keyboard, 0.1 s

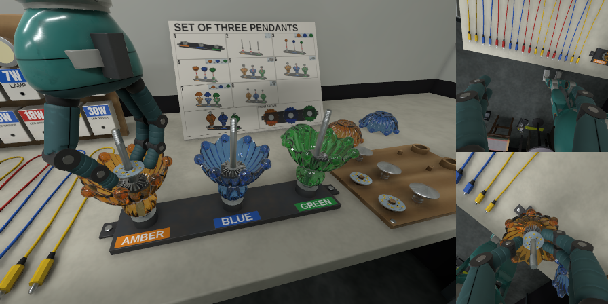R -120 133 182, 0 100 0, 48 0 88, 29, tips 0 -23 146, 12 22 146, -12 23 146. L -424 -49 13, 0 100 0, 93 0 37, 126, tips 0 75 145, 12 -74 147, -12 -74 147. Base. Head -18 32. Camera 243, 0 53 85, 100 0 0

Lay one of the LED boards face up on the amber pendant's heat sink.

R> z6 thumb 0 -1 0
